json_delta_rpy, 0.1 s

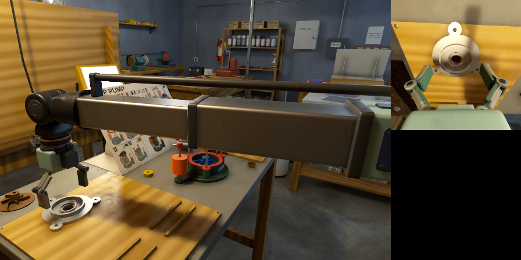R 924 186 44, 0 0 -100, 9 -100 0, 96. Base. Camera 372 487 406, 49 -81 -32, -86 -52 2

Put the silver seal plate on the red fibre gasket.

{"arm": {"position": {"x": -0.1, "y": 0.0, "z": -6.8}}}
